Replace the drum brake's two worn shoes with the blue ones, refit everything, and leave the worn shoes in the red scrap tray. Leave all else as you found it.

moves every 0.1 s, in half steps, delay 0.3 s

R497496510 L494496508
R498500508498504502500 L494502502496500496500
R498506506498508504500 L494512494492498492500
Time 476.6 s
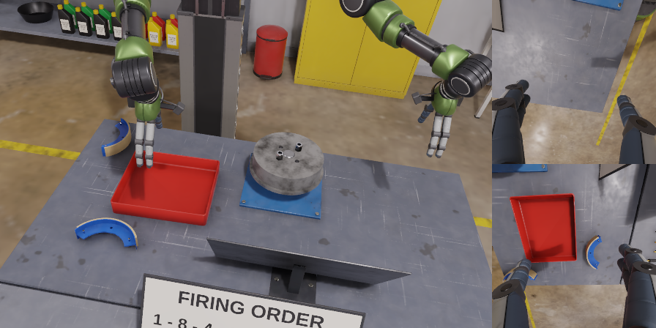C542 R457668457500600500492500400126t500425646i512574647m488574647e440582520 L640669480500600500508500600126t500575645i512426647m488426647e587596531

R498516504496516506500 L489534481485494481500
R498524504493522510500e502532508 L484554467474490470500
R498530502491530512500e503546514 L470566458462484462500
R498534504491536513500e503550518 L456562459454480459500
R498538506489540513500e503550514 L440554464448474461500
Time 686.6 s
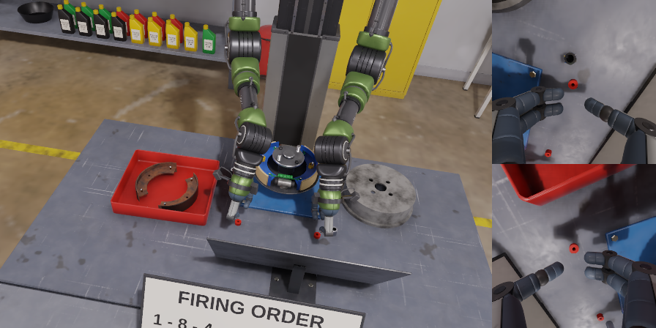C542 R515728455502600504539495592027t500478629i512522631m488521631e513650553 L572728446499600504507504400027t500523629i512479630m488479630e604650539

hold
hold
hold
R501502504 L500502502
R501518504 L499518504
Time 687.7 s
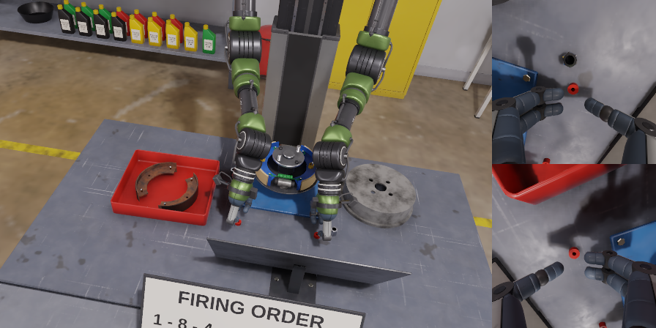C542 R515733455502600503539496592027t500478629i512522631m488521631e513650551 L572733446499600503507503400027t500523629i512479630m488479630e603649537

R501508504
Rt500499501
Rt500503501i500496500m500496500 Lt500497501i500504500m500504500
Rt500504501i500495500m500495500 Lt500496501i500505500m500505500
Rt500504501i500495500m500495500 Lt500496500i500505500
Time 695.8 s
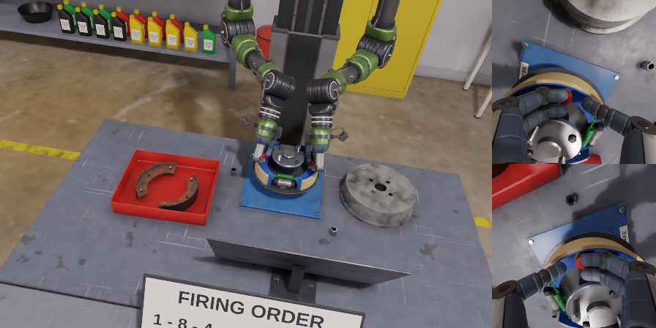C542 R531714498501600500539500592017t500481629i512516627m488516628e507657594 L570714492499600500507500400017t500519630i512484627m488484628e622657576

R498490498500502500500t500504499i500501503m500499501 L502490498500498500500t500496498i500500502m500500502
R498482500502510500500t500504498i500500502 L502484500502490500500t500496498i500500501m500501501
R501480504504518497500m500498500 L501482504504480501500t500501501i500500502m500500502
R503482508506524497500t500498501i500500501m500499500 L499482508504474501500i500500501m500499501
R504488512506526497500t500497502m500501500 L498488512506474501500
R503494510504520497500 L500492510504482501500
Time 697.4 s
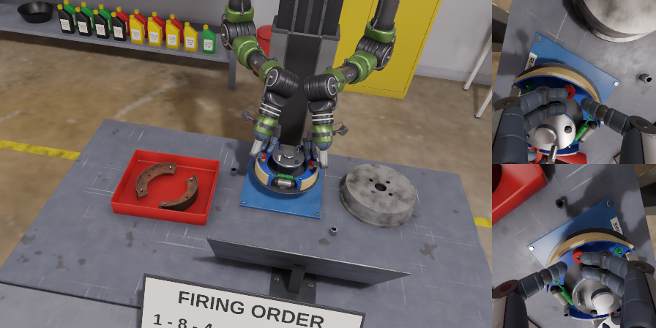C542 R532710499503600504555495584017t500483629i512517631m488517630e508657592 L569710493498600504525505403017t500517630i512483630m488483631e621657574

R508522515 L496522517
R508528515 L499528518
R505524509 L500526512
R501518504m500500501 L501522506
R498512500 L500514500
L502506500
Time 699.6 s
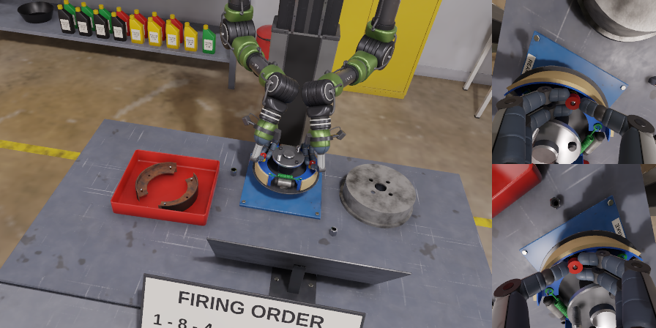C542 R532716501503600504554495584008t500486628i512514630m488508630e508657593 L569716495498600504525505403008t500514628i512486630m488491630e622657575

hold
hold
R500498502
R500496502 L500496502
hold
hold
R500496502 L500496502
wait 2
Rt500503499i500497499m500498499 Lt500497499i500503499m500502499
Rt500500499i500499500m500499500 Lt500500499i500501500m500500501
Rt500499500i500501500m500502500 Lt500502500i500499500m500498500
Rt500498500i500503500m500503500 Lt500502500i500497500m500497500
Ri500502499 Lm500498499
Lt500501500
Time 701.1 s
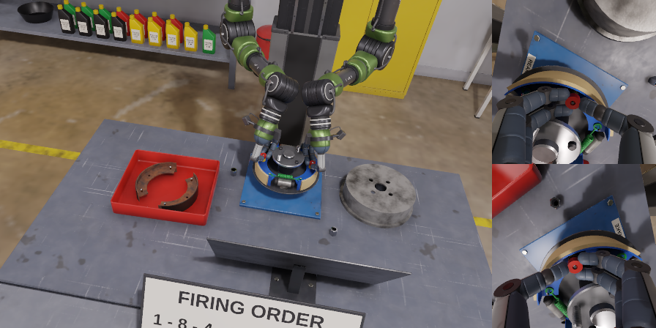C542 R532716501503600505554495584008t500486628i512514630m488508631e508657593 L569716495498600504525505403008t500514628i512486631m488492630e622657576

R500500502t500499500 L500500502i500501500
Ri500499500m500501499 Lt500501500
R500496502 L500496502
R500488502t500498499 L500488502t500501500
R500476502t500498500 L500476502t500501500m500499500
R500466502t500501500 L500466502t500499500
R497452496496490501500t500502500 L501452496498510500500
R492440485492472503500 L504440483492528499500
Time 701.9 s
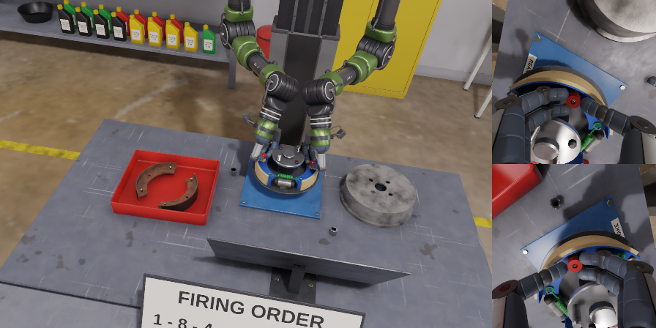C542 R532715501503600504554495584014t500483628i512516630m488512630e508657593 L569715495498600504525505403013t500517628i512484631m488489630e622657576

R487442482491466505500t500501501m500504500 L505442477490536498500t500500501m500496500
R490462487493474505500t500499501 L505460483491526497500t500501501
Rt500499501i500501500
Rt500499501m500502501
hold
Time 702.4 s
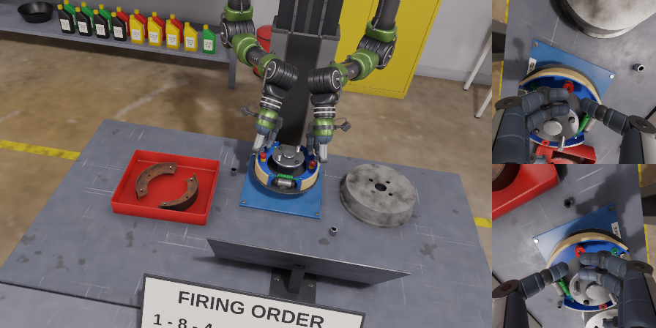C542 R531704498501600501542499591013t500484628i512515630m488513630e508657594 L570704492499600501511501401013t500516629i512484631m488487630e622657576

hold
hold
hold
R502500502 L499500504
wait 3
Lt500501501i500499500m500499501
Lt500508507i500493506m500493506
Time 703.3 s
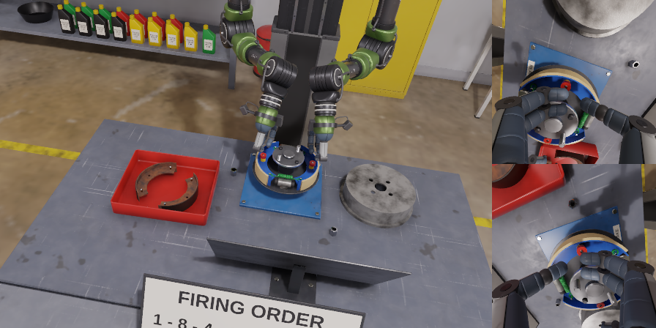C542 R531703498500600500539500592016t500483629i512516630m488516631e507657594 L570703491499600500508500400015t500516629i512484631m488485630e622657576

Lt500526517i500476516m500475516
Lt500545517i500461517m500461517
Lt500545509i500455509m500455509
Lt500530501
Lt500517497i500479497m500479497
Li500490498m500490498
hold
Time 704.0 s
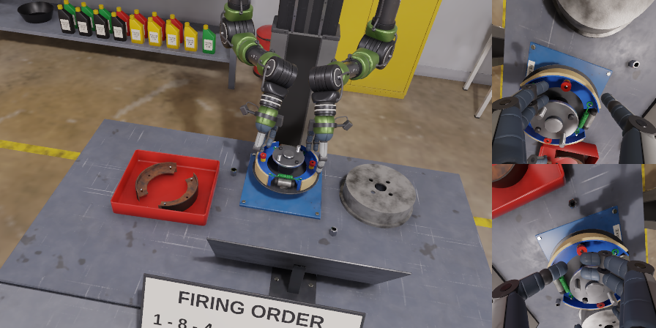C542 R531703498500600500539500592016t500483629i512516630m488516631e507657594 L570703491499600500508500400095t500558648i512447649m488447649e622657576

Ri500500501m500501500
Rt500493507i500506507m500507506
Rt500475516i500524516m500525515
Rt500455517i500539517m500539517
Rt500454509i500545509m500545509
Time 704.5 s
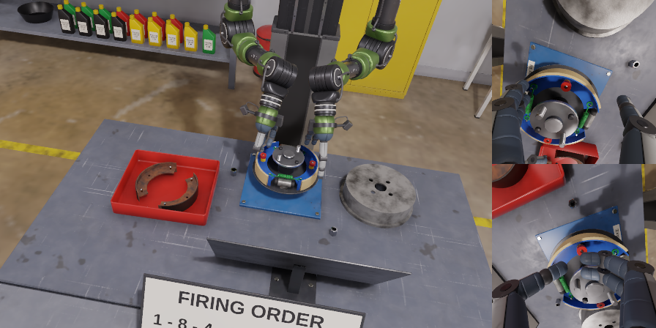C542 R531703498500600500539500592017t500483630i512517631m488516631e507657594 L570703491499600500508500400126t500575645i512426646m488426646e622657576

hold
Rt500483497i500520497m500520497
Rm500510498
hold
R497496505500504500500 L502496502500496500500
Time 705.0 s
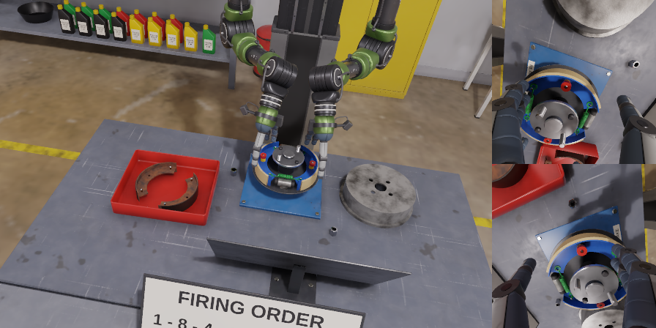C542 R531703498500600500539500592119t500430647i512567648m488567648e507657594 L570703491499600500508500400126t500575645i512426646m488426646e622657576

R484478504500526500500i500501500 L514482500500468500500
R469460507500554500500 L526466496500434500500
R454446505500578500500 L536454495500408500500
R446442506500592500500 L537452492500398500500
R444446507500600500500 L539456492500394500500
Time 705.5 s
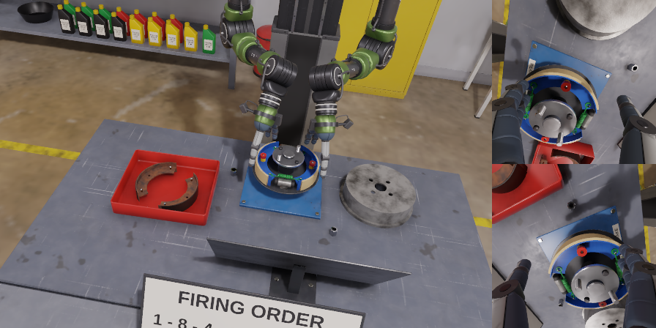C542 R529702498500600500546500589126t500425645i512574646m488574646e507657594 L571702491499600500517500402126t500575645i512426646m488426646e622657576

R443452509498602500500 L541460492498394500500
R441460509492600499500 L546464495485400508500
R439464511482594499500 L548468497470406515500
R446466514463588496500 L552472498457412525500
R456468519448580492500 L553474500450416532500
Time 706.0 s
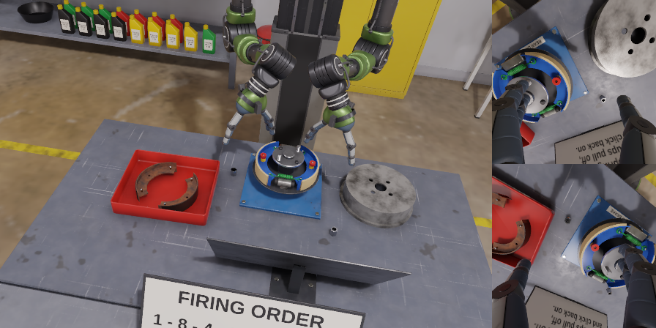C542 R518691499501600499592500539126t500425645i512574646m488574646e510657588 L579693489498600498580500440126t500575645i512426646m488426646e616657569

R483474519440576481500 L550476498451418540500
R511482517441572469500 L548478499456418545500
R545492513448570451500 L544482495465416552500
R572500509456568438500 L542486494472416555500
R588506509466566424500 L537490492481416560500
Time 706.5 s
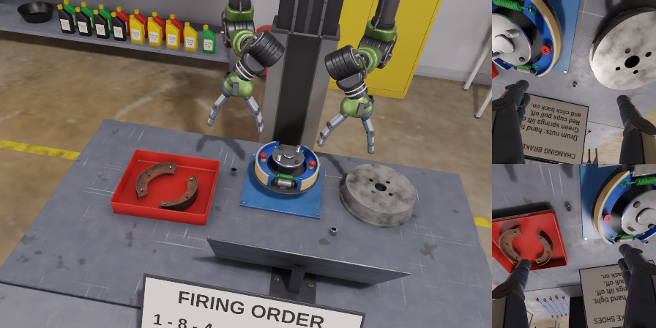C542 R509685501500596472598495483126t500425645i512574647m488574646e508657594 L589687488489594467599509494126t500575645i512426646m488426646e622657577

R596508507477564418500 L535492493489416560500
R597508509489564415500 L533494493496416563500
R598508507503566415500 L531496493502418562500
R600508507518566418500 L531498493504418564500
R606508506533566422500 L531498491508420564500
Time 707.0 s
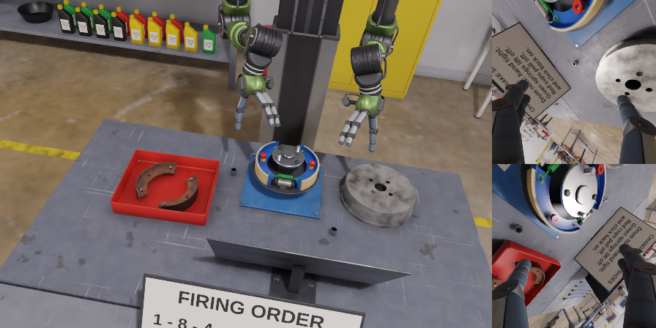C542 R523684502516578440566446447126t500425645i512574647m488574646e505656606 L597684486483579441574550545126t500575645i512426646m488426646e625656587

R620508504548564432500 L531498491510420563500
R632508502562560440500 L531500489514420563500
R642512502568550457500 L531500489518420564500
R646516502567540474500 L530502487520420564500
R640528503561530489500 L532502487526420563500
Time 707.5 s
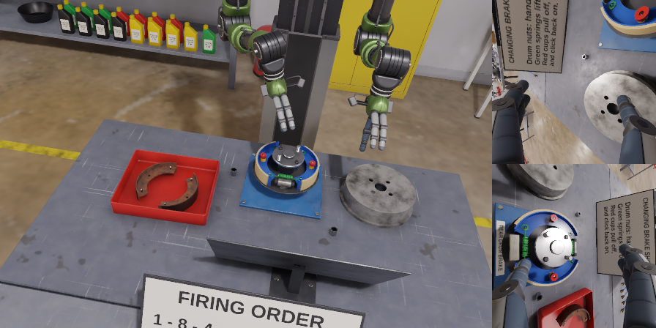C542 R548686504528575440489441420126t500425645i512574647m488574646e505656604 L605684483487573433499567574126t500575645i512426646m488426646e621656589

R626540503550522496500 L536502486532422562500
R610554503533524493500 L540502484538422561500
R596564505518528485500 L544504483546424560500
R586570507509534480500 L548506481553424557500
R582572508505536477500 L552506480559426554500
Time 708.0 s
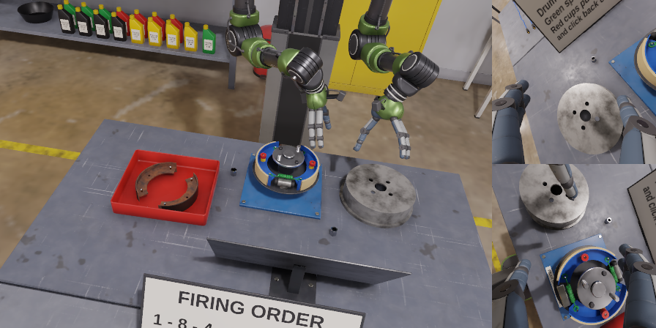C542 R577693505527591469459482411126t500425645i512574647m488574646e513657582 L612684480490580441431537562126t500575645i512426646m488426646e617656585

R580572506503536477500 L559508475566426549500
R580570504503534477500 L564514472573428543500
R569562502503530479500 L570530467582434534500
R557550501502524484500 L572550467588442523500
R535530501500516488500 L568570467591456512500
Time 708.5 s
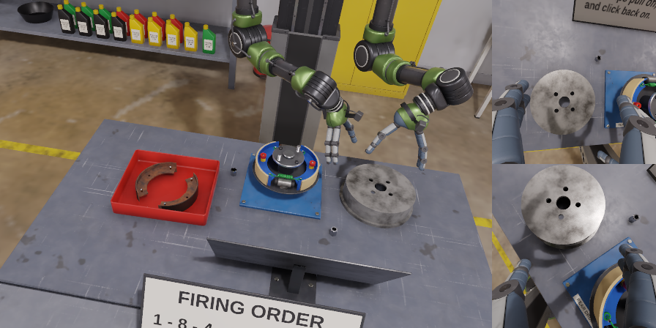C542 R594706506531590470438495422126t500425645i512574647m488574646e516657579 L622686476481592466403489522126t500575645i512426646m488426646e619657570

R516514502 L560586471586466505500
L553594476571460499500
L546594483556450493500
L539584488541448490500
L531566493529454490500
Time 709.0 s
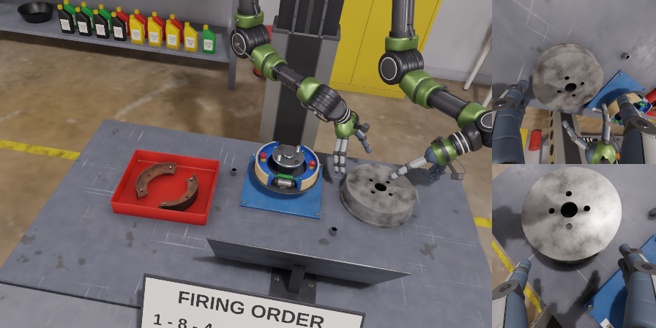C542 R605716506535587466426504433126t500425645i512574647m488574646e518657579 L638700469468592523409477465126t500575645i512426646m488426646e632652543

L520542497517470491500
L510520498507484495500
L502506500
L500500500
hold
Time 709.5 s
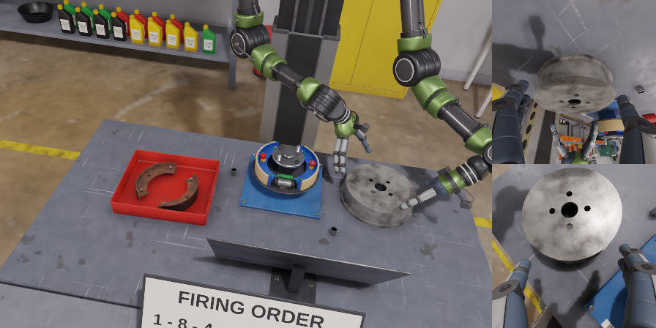C542 R605716506536587466426504433126t500425645i512574647m488574646e517657579 L645715467463586536425495434126t500575645i512426646m488426646e639646533

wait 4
R496498503 L496496503
hold
hold
R498498502
hold
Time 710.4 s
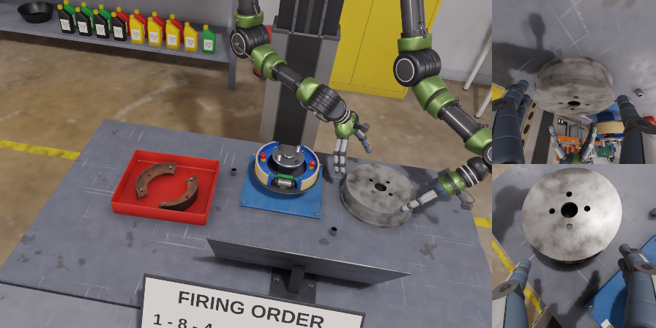C542 R605716506536587466426504433126t500425645i512574647m488574646e518657579 L645716466463586536425496434126t500575645i512426646m488426646e639646533

hold
R499518504500502500500 L494518501
R497540505500504500500 L492540499500504500500
R497560507500506500500 L488560500
R499568504 L488568502500506498500
R504564499 L487562508
R507550495 L488548512
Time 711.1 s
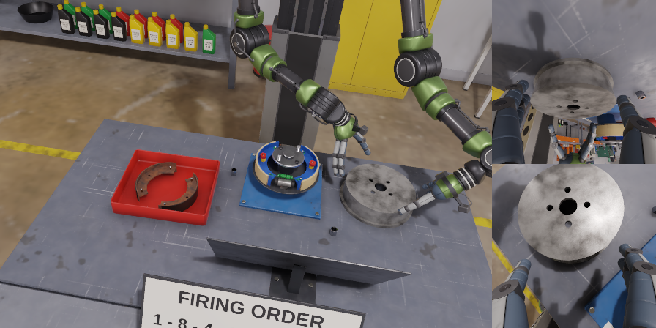C542 R605720506535587465425504434126t500425645i512574647m488574646e518657579 L644720466464586536425496434126t500575645i512426646m488426646e640646532

R512528488 L484528517
R514512486 L483512519
R518502483 L479502523
R518498483 L477498524
R519498481 L476498526m500502501
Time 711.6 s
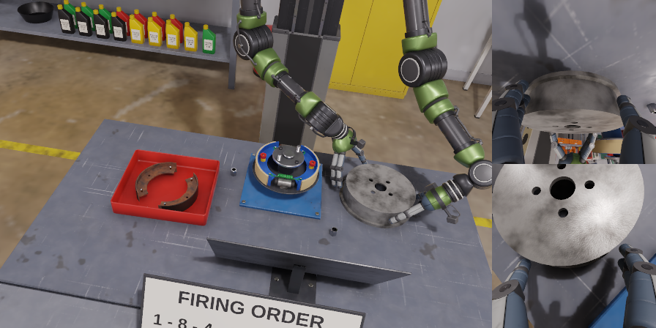C542 R606731505534587465424504435126t500425645i512574647m488574646e520656576 L642730467465586537423496436126t500575645i512426646m488426646e641643527

R519496481 L474498528t500498501m500505502
R516494483i500495502 L478500526t500496502m500508504
Rt500505502i500492503 Lt500494503m500512505
Rt500507504i500489505 Lt500491504m500515507
Rt500508504i500487506 Lt500490505m500518508
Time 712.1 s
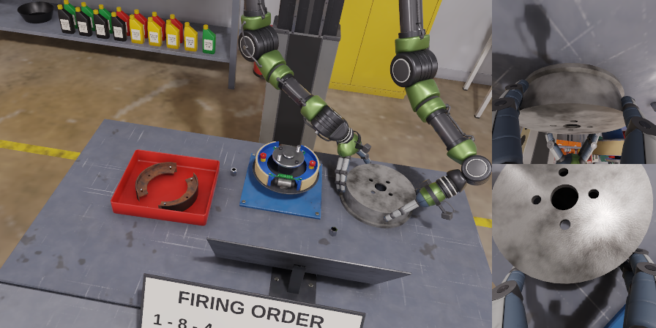C542 R610732502534587466424504435126t500420643i512581643m488574646e524655572 L639731470466587535424496435126t500581643i512426646m488417642e637647533

Rt500510504i500485506 Lt500488505m500520508
Rt500511505i500483507 Lt500487506m500522509
R508492487t500512505i500482507 L483502521t500486506m500524509
R512492484i500480508 L480502525t500485506m500526510
R515492479t500514505i500478508 L476504528t500484506m500528510
R517492477t500515506i500477509 L474504530t500483506m500530510
R518492475i500474509 L473504533t500482507m500532511
Rt500516507i500472510 Lt500481507m500535511
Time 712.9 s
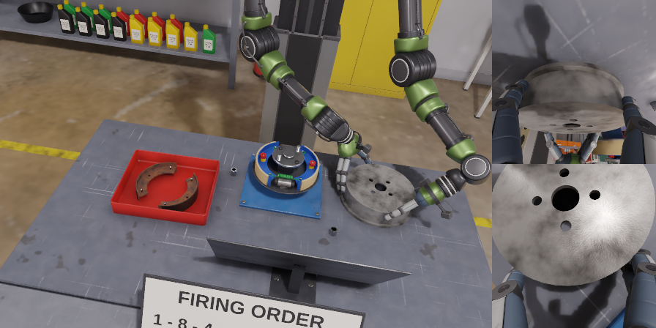C542 R610732502534587466425504434126t500420643i512582643m488574646e525655571 L639730470466587535424496435126t500581643i512426646m488416642e637648534

Rt500518507i500470510 Lt500480508m500537512
Rt500519507i500468510 Lt500479508m500539512
Rt500520508i500466511 Lt500478508m500541512
Rt500521508i500464511 L473504533505502503500t500477508m500544512
R516488475t500522508i500463511 Lt500476509m500546512
R517478477t500523508i500461511 L475496532t500475509m500548512
R517464477t500524508i500459511 L475486534t500474509m500550511
R517448477t500525508i500457511 L475474532t500473509m500552511
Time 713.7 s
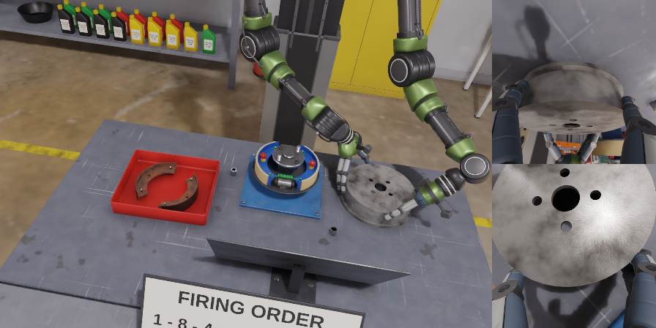C542 R611732502534588466425504434126t500420643i512583642m488574646e525654571 L639730470466587534424496435126t500580643i512426646m488416642e636648535

R518432475t500526509i500455511 L476462530t500471509m500554511
R520418473t500526509i500454511 L478452528t500470509m500555510
R520414473t500527509i500452511 L478448530t500469509
R520418475i500450510 L480450529t500468509
R520426473t500529508i500449510 L480456527t500468509
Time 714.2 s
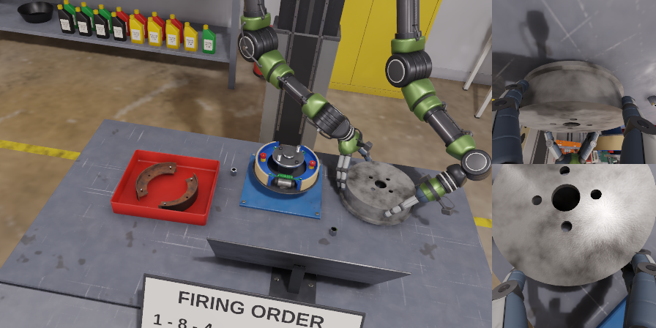C542 R610728502534588467425504434126t500421644i512583643m488574646e524655573 L638726471466587535424496435126t500580643i512426646m488417642e635649537

R520442473t500530509i500447510 L480470527t500467509
R520456473t500531509i500446510 Lt500466509
Rt500531509 Lt500465509
Rt500532509 L478498528t500465509
Rt500533509 Lt500464509
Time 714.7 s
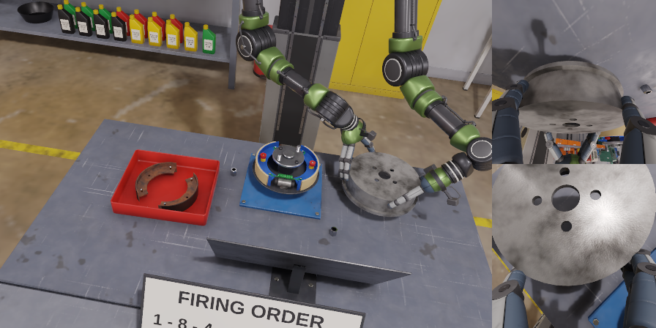C542 R610719502533588467425504434126t500421644i512582643m488574646e522655574 L638717471466587535424496435126t500579644i512426646m488417642e634651540

Rt500534509 Lt500463509
R518456473 L478486528
R518432471t500535509 L478462526
R510408472t500536509 L471438525t500463509
R498392474t500537509 L462420526
R481390479493504497500 L444416529
R465394483 L428420531505504503500
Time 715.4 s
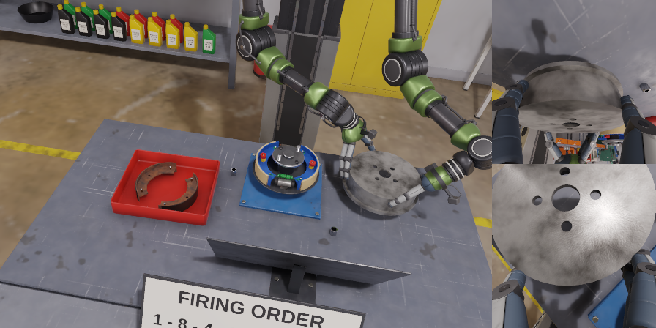C542 R610718502533588467425504434126t500421644i512582643m488574646e522656575 L638716471466587535424496435126t500579644i512426646m488416642e634651541

R453400487 L418426535
R448406490493506495500 L412430536
R442414491 L408436536
R436422492 L405444537
R432434492495506497500 L399454538504504501500
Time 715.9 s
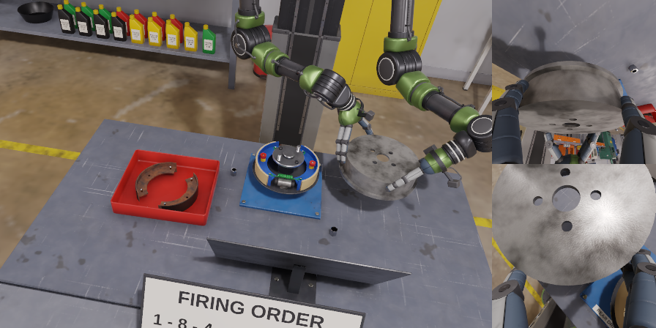C542 R602701503533588467425504434126t500422644i512582643m488574646e517657579 L631699471465587535424496435126t500579644i512426646m488416642e630653544

R426446493 L393464539
R422458496 L388476537502504502500
R420468496493506497500 L387486540503504504500
R418474496 L387492540
R418478496493506497500 L387492540503504504500
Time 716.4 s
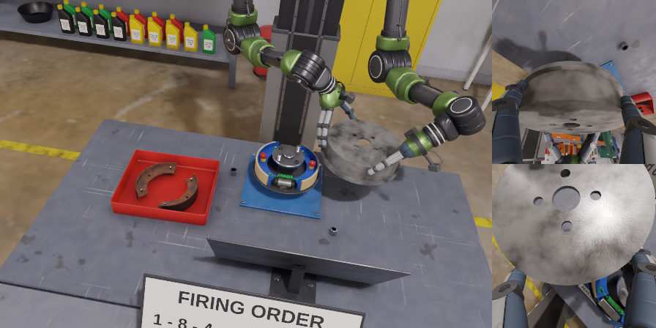C542 R588690505533588467424504435126t500422644i512582643m488574646e511657587 L616689473466587536423496436126t500579644i512426646m488416642e625654549

R418478496 L387494540502504502500
R418478496493506497500 L387494540502504502500
R418480496 L387494540502504502500
R418480496494506499500 L387494540503504504500
R420484494494506499500 L389496539503504504500
